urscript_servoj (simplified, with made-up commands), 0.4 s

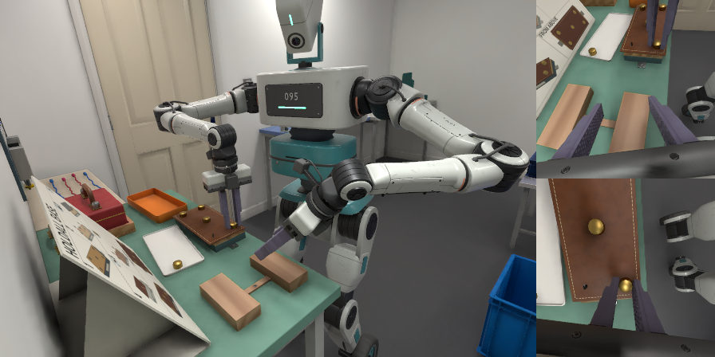R joints 84 28 -96 114 -98 84 -160, 367 -75 868, 0 0 -100, -92 39 0, 23. L joints 42 60 -52 112 -83 58 -44, 433 126 902, 12 -70 -71, -99 -17 0, 76. Torso joints 367. Base. Camera 874 517 1281, -71 -62 -34, -63 77 -7
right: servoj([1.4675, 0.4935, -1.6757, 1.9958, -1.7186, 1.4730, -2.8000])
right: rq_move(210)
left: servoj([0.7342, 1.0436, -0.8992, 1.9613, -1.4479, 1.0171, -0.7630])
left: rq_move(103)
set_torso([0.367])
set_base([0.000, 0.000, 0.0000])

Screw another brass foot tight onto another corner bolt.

right: servoj([1.4280, 0.4965, -1.6385, 1.9926, -1.7393, 1.5034, -2.0163])
right: rq_move(224)
left: servoj([0.7314, 1.0433, -0.9000, 1.9605, -1.4493, 1.0142, -0.7656])
set_torso([0.368])
